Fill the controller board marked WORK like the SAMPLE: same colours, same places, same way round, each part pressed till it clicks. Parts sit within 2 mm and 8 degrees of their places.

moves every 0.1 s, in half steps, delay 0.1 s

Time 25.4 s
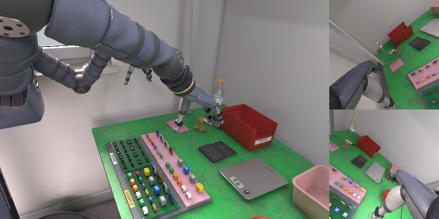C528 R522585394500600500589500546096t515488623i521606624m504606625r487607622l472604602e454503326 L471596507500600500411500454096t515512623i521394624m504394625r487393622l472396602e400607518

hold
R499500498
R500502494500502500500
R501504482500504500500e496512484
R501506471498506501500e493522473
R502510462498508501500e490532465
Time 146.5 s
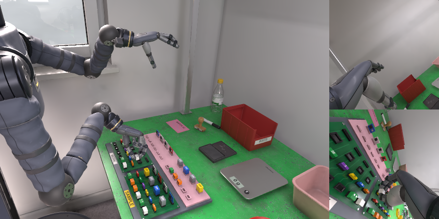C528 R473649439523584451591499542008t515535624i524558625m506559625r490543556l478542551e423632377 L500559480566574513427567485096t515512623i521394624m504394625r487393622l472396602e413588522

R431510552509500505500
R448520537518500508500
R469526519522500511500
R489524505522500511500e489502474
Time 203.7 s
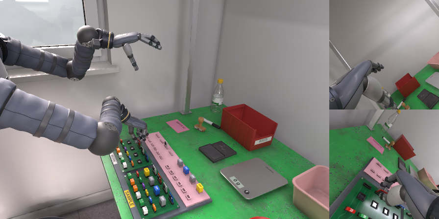C528 R473656473507599489592498539002t514537624i525553625m507555625r490543556l478541551e458596389 L483559471566574513427567485096t515512623i521394624m504394625r487393622l472396602e397588514

R504514488522500511500
R502516490516500508500
R501516493509500505500
hold
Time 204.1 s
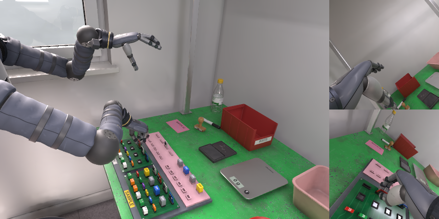C528 R474656471501600503592498539002t515537624i525553625m507555625r490543556l478541551e459597381 L483558471566574513427567485096t515512623i521394624m504394625r487393622l472396602e397589514

Rt504525489
hold
Rt505530486i495486494m498486493
R498514496500502500500t507542475i493479490m498479488r500500501
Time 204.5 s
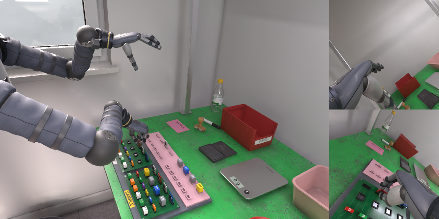C528 R474656471501600504592498539002t515537624i525554625m507555625r490543556l478541551e459597380 L483558471566574513427567485096t515512623i521394624m504394625r487393622l472396602e397589514

R498516496499502498500t508544472i493477488m498478486
R498520494i494476487
R498526494r500500499
R498530494498502501500
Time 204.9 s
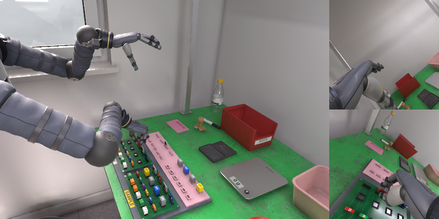C528 R474657471502600504592496538001t515539623i524554625m506555625r490543556l478541551e459597380 L483558471566574513427567485096t515512623i521394624m504394625r487393622l472396602e397589514

R499530492
R499530492
R499530492
hold
hold
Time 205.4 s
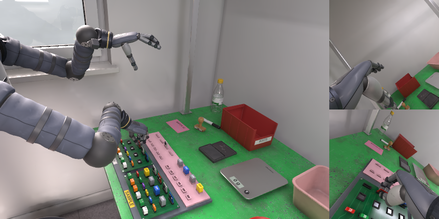C528 R474658471503600505592495538001t515538623i524554625m506555624r490543556l478541551e458598380 L483558471566574513427567485096t515512623i521394624m504394625r487393622l472396602e397589514

R498516496t505535481i496481491m498483491
R500502500t501513496i499493498m499494498
R500498500t500499500i501500500m499500500
R500496500t500498500i502502500m499502500
R500484500t500498499i500503499m500503499
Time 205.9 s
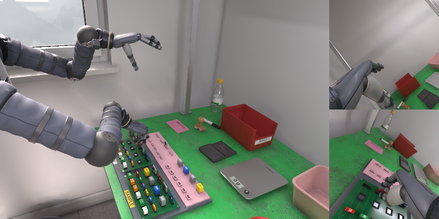C528 R474657471502600503593497538004t515537624i524555626m506556625r490543556l478541551e458598380 L484559471566574513427567485096t515512623i521394624m504394625r487393622l472396602e397589514

R502466499t500497499i500504499m500503499e513480499
R513452499t500494500i500507500m500506500r500498504l500500503
R529448501498498501500t500496501m500505501r500499504l500499503
R555458503498496501500i500503500r500498507l501498506
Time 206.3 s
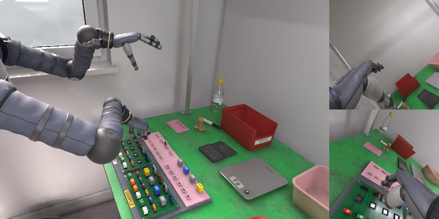C528 R475651471502600504593497538012t515533623i524560625m506560624r490542557l478541551e460595380 L483558471566574513427567485096t515512623i521394624m504394625r487393622l472396602e397588514

R581472501498496501500l500499503
R593488500498496501500r500500503
R596502502r500500502l500500502e510476509
R583522502497498499500r500500502
